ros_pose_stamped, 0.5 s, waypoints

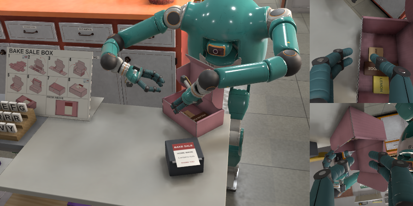R 424 -203 894, -14 89 -44, -99 -10 13, 30, tips 0 -24 146, 12 23 146, -12 23 147. L 496 -80 860, -34 -51 -79, -84 55 0, 36, tips 0 27 146, 12 -26 146, -12 -26 147. Base. Camera 1535 233 1600, -77 -32 -55, -35 93 -5
right_pose: {position: {x: 0.4241, y: -0.2027, z: 0.8939}, orientation: {x: -0.606, y: 0.595, z: 0.425, w: 0.313}}
right_gripper: {position: 0.0298}
right_thumb: {thumb_x: 0.0000, thumb_y: -0.0238, thumb_z: 0.1455}
right_index: {index_x: 0.0115, index_y: 0.0228, index_z: 0.1464}
right_middle: {middle_x: -0.0115, middle_y: 0.0233, middle_z: 0.1469}
left_pose: {position: {x: 0.4964, y: -0.0798, z: 0.8596}, orientation: {x: 0.449, y: -0.832, z: 0.154, w: 0.288}}
left_gripper: {position: 0.0358}
left_thumb: {thumb_x: 0.0000, thumb_y: 0.0269, thumb_z: 0.1457}
left_index: {index_x: 0.0115, index_y: -0.0258, index_z: 0.1464}
left_middle: {middle_x: -0.0115, middle_y: -0.0263, middle_z: 0.1466}
base: {forward: 0.0000, left: 0.0000, turn_left: 0.000}

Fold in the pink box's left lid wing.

right_pose: {position: {x: 0.4242, y: -0.2027, z: 0.8938}, orientation: {x: -0.606, y: 0.595, z: 0.425, w: 0.313}}
right_gripper: {position: 0.0303}
right_thumb: {thumb_x: 0.0000, thumb_y: -0.0235, thumb_z: 0.1454}
right_index: {index_x: 0.0115, index_y: 0.0231, index_z: 0.1465}
right_middle: {middle_x: -0.0115, middle_y: 0.0237, middle_z: 0.1470}
left_pose: {position: {x: 0.4913, y: -0.0912, z: 0.8334}, orientation: {x: 0.443, y: -0.835, z: 0.156, w: 0.287}}
left_gripper: {position: 0.0176}
left_thumb: {thumb_x: 0.0000, thumb_y: 0.0159, thumb_z: 0.1457}
left_index: {index_x: 0.0115, index_y: -0.0181, index_z: 0.1464}
left_middle: {middle_x: -0.0115, middle_y: -0.0174, middle_z: 0.1466}
base: {forward: 0.0001, left: -0.0002, turn_left: 0.000}
